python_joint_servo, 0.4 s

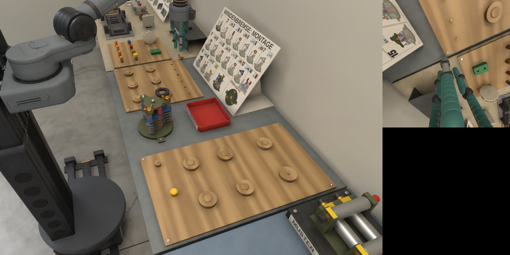R joints -19 -9 64 46 -24 83 76, 650 289 922, -1 0 -100, -95 -30 1, 34. Torso joints 795. Base. Camera 247 -908 1549, 27 68 -68, 94 -35 1
arm.servo_j([-0.335, -0.156, 1.123, 0.801, -0.418, 1.457, 1.335])
arm.gripper.move(0.034)
torso.move(0.795)
base.move(0.000, 0.000, 0.000)

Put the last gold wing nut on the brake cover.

arm.servo_j([-0.333, -0.156, 1.144, 0.791, -0.406, 1.432, 1.322])
arm.gripper.move(0.043)
